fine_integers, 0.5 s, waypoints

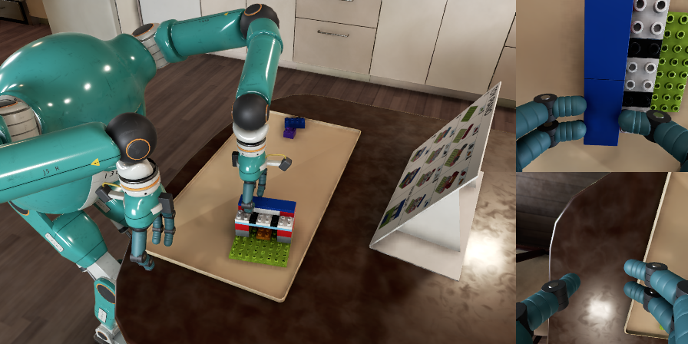R 453 -272 155, 0 -1 -100, -24 97 -1, 41, tips 0 -29 145, 12 29 147, -12 29 147. L 516 -8 76, 2 1 -100, 23 -97 0, 26, tips 0 22 128, 12 -21 129, -12 -21 129. Base. Camera 832 -648 722, -34 71 -62, 90 43 0
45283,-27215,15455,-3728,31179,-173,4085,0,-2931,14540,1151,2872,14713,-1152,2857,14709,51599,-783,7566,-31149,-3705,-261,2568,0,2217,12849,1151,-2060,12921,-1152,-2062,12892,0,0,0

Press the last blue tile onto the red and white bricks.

45398,-27229,15428,-3729,31190,-166,4095,0,-2946,14539,1152,2898,14703,-1151,2839,14716,51597,-730,7911,-31119,-3686,-163,3396,0,2644,12869,1151,-2469,12931,-1152,-2469,12903,-2,15,1
